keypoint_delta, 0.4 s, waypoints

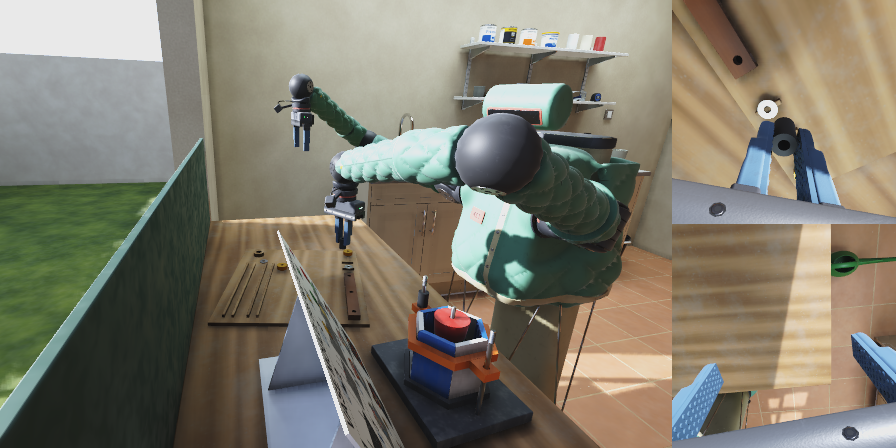R -125 169 1402, 0 100 0, -38 0 92, 110. L 32 381 985, 0 100 0, -76 0 65, 19. Camera 1344, 1 32 95, 100 -3 0

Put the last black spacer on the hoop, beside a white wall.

R500500501 L550455368516500487488500512
